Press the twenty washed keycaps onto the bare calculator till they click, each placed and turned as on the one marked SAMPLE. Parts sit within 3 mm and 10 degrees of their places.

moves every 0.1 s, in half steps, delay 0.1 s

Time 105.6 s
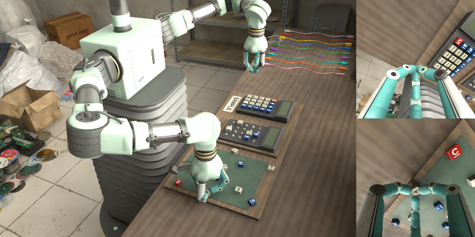C535 R509682411500600500535500594017t500483633i514508633m486508633e441610395 L569658555500600501555500416000t500508647i507497647m494497647e552604623

R498480501m504498497
R505464513e512478505
R517450536499496498500e526466511
R534450566500490500500e553470517
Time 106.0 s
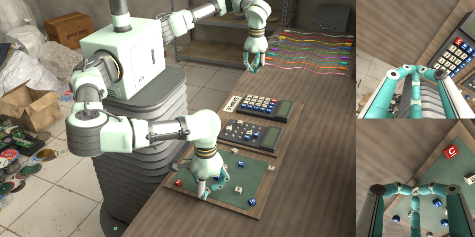C535 R510677414501600500534500594017t500483632i514508633m486508632e442607396 L569658555500600501555501416000t500508647i507497647m494497647e552604623

R549462594500486500500e578476526 Li496503497
R561476612500484500500
R566486621500482500500 Lt500497498
R568490625500482500500
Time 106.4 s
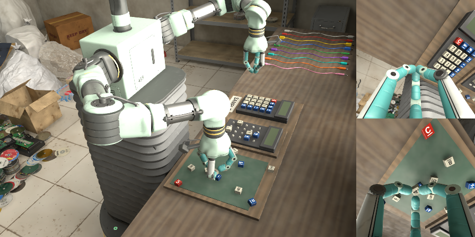C535 R519674429500600500527500596017t500483632i514508633m486508632e455603400 L569658555500600501555501416000t500508647i507497647m494497647e552604623

R566492626500482500500
R565494624500482500500
R565496624500482500500
R565498624502482499500
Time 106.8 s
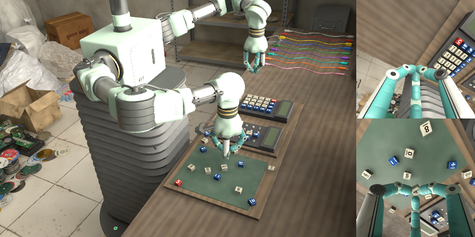C535 R530673449500600499517501599017t500483632i514508633m486508632e472603410 L569658555500600501555501416000t500509646i507497647m494497647e552604623

R566500626502480499500
R565502624502480499500
R565504624499482498500 Lm504503497
R565502624499482498500
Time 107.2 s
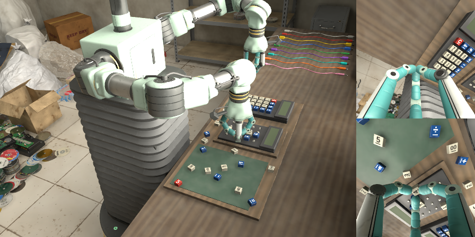C535 R542674471500600500505500600017t500483632i514508633m486508632e488604423 L569658555500600501555500416000t500509646i507497647m494497647e552604623

R567498623499482498500
R554496603502484499500
R533496564
R513498527
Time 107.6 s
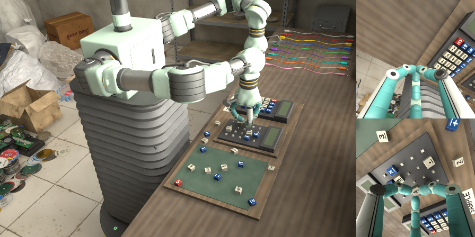C535 R551674486500600500497500600017t500483632i514508633m486508632e499604439 L569658555500600500555500416000t500509646i507497647m494497647e552604623

R501500506
hold
hold
hold
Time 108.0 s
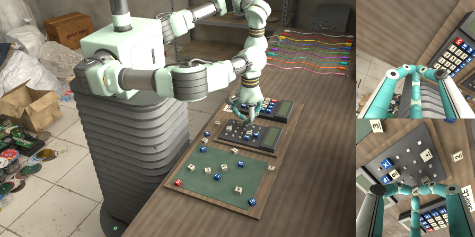C535 R551674487500600500497500600017t500483632i514508633m486508632e500605439 L569658555500600501554500416000t500509646i507497647m494497647e552604623

hold
R496504500500504500500
R495512498500506500500
R495518498i496497497m504497498
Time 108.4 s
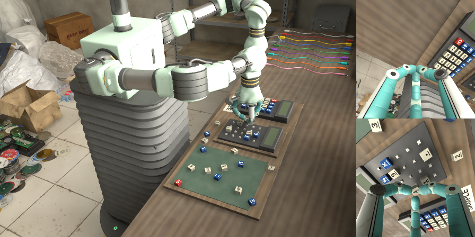C535 R551675487500600500498500600017t500483632i514508633m486508632e500605439 L569658555500600500555500416000t500509646i507497647m494497647e552604623

R496520497t500502499i497498498m503498499
R496514497499502498500t500501499i499499499m501499499 Li495503497
R497506499t500499500i501500500m499501500
Rt500498500i502501500m498501500
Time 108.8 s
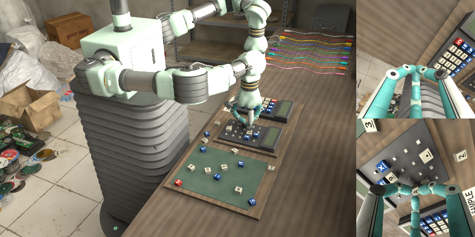C535 R551678487500600500500500600017t500483632i514508632m486508632e500607439 L569658555500600501555500416000t500509646i507497647m494497647e552604623

R497498499500500500500t500496500i504502500m497502500
Ri504503500m497502500
hold
hold
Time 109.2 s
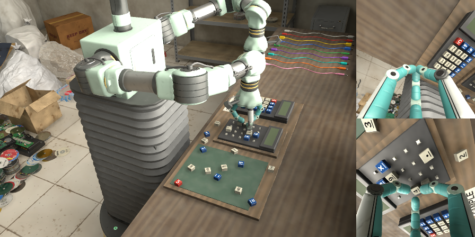C535 R551678487500600500500500600025t500479632i518510632m482510633e500607439 L569658555500600501555500416000t500509646i507497647m494497647e552604623

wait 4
R496498497
hold
Ri500500501
hold
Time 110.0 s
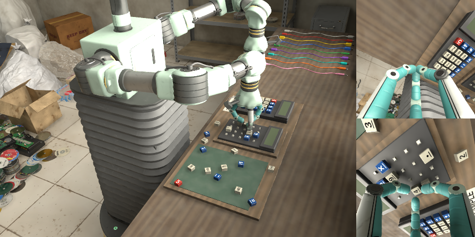C535 R551678487500600500500500600026t500479632i518511632m482510633e500607439 L569658555500600500555500416000t500509646i507497647m494497647e552604623

Ri501500501
hold
hold
R497486499
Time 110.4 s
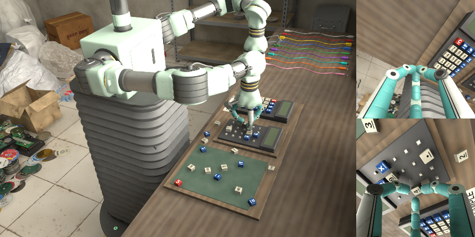C535 R551678487500600500500500600026t500479632i518510633m482510633e500607439 L569658555500600500555500416000t500509646i507497647m494497647e552604623

R491476500
R473478508500500500500
R449490519
R420502532
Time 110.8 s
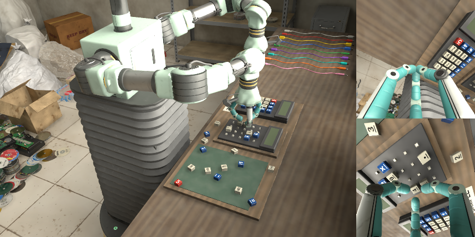C535 R546675489500600500500500600026t500479632i519510633m482510633e499605438 L569658555500600500555500416000t500509646i507497647m494497647e552604623

R398508542i500500499
R383512548
R384512547500498500500
R412510535
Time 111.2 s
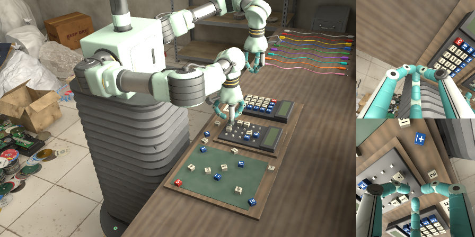C535 R529677496501600500499500600026t500479632i519510632m482510633e497607435 L569658555500600500555500416000t500509646i507497647m494497647e552604623

R449506519
R479502507501500502500
R494500501
hold
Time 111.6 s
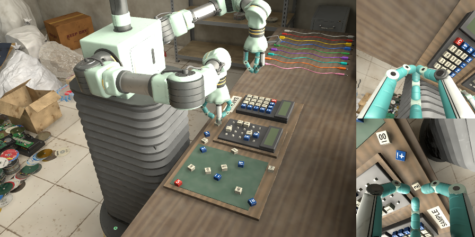C535 R525678498500600500499500600026t500479632i519510632m482510633e497608434 L569658555500600500555500416000t500509646i507497647m494497647e552604623

hold
hold
R497508499
R497520499
R497526499
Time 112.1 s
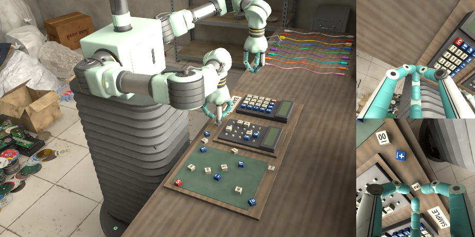C535 R525680498500600500499500600026t500479632i519510632m482510633e497609434 L569658555500600500555500416000t500509646i507497647m494497647e552604623

R497524499
R496516500
hold
hold
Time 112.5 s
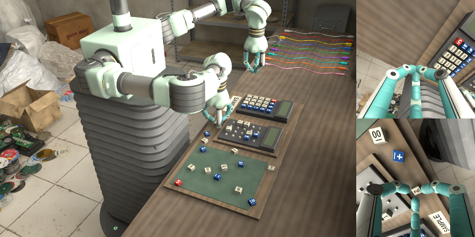C535 R525683498500600500499500600026t500479632i519510632m482510633e498611434 L569658555500600501555500416000t500509646i507497647m494497647e552604623

Rt500504500i497498500m504498500
Rt500505500i496498500
Rm504498500
Rt500504500i496498500m504498500
